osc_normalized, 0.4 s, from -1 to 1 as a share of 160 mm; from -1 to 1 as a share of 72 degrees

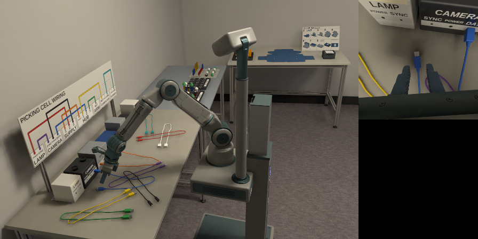R 571 376 68, 44 14 -89, 32 -95 1, 29. Base. Camera -282 1405 980, 34 -83 -44, -94 -34 -8

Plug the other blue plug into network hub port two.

[-0.009, 0.012, -0.059, 0.000, 0.000, 0.000, 0.48, 0.000, 0.000, 0.000]
